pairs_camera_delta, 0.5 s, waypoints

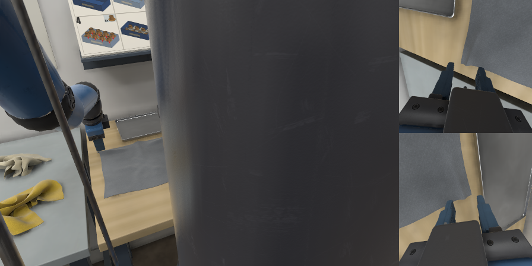R -111 -25 1002, -12 61 79, -36 -76 54, 42. L -347 30 922, -12 61 78, 36 76 -54, 42. Base. Camera 500, -5 -88 -47

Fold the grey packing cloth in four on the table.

R: position x=+36 y=+47 z=-61 rotation rx=-22.5 ry=+5.2 rz=-7.3 | L: position x=+39 y=+46 z=-58 rotation rx=-21.7 ry=+5.4 rz=-7.0 | base forward=+0 left=+0 turn_left=+0.0
